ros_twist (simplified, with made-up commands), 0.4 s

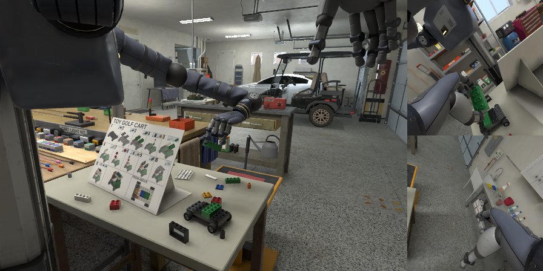R 443 -316 485, 0 0 -100, 100 0 0, 96, tips 15 -12 123, 21 106 124, 4 106 125, -13 107 122, -28 104 102. L 426 99 230, -42 -11 -90, 84 32 -43, 37, tips 15 -12 124, 15 -83 125, 7 -45 63, -10 -43 56, -22 -42 51. Base. Camera 83 -595 458, 39 89 -25, 92 -40 1

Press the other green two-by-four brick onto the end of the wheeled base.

right_twist: {linear: {x: 0.000, y: -0.001, z: 0.000}, angular: {x: 0.00, y: 0.00, z: 0.00}}
right_gripper: {position: 0.096}
right_thumb: {thumb_x: 0.000, thumb_y: 0.000, thumb_z: 0.000}
right_index: {index_x: 0.000, index_y: 0.000, index_z: 0.000}
right_middle: {middle_x: 0.000, middle_y: 0.000, middle_z: 0.000}
right_ring: {ring_x: 0.000, ring_y: 0.000, ring_z: 0.000}
right_little: {little_x: 0.000, little_y: 0.000, little_z: 0.000}
left_twist: {linear: {x: -0.079, y: -0.100, z: -0.255}, angular: {x: 0.24, y: -0.37, z: 0.12}}
left_gripper: {position: 0.022}
left_thumb: {thumb_x: 0.000, thumb_y: 0.000, thumb_z: 0.000}
left_index: {index_x: 0.000, index_y: 0.000, index_z: 0.000}
left_middle: {middle_x: 0.000, middle_y: 0.000, middle_z: 0.000}
left_ring: {ring_x: 0.000, ring_y: 0.000, ring_z: 0.000}
left_little: {little_x: 0.000, little_y: 0.000, little_z: 0.000}
cmd_vel: {linear: {x: 0.000, y: 0.000}, angular: {z: 0.000}}
